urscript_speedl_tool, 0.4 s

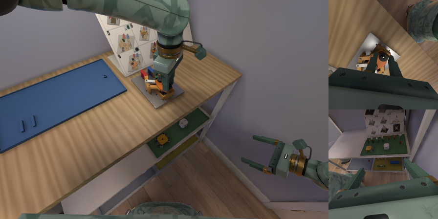R 349 537 180, -64 52 56, 65 -2 76, 110. L 14 339 342, 0 100 0, -45 0 -89, 30. Base. Camera 1234, 0 82 57, 100 0 0

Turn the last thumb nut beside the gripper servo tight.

speedl(in_tool([0.000, 0.000, 0.000, 0.00, 0.00, 0.00]), a=5) # right
rq_move(0) # right
speedl(in_tool([0.000, 0.000, -0.001, 0.00, 0.00, 0.00]), a=5) # left
rq_move(254) # left
set_base([0.000, 0.000, 0.000])
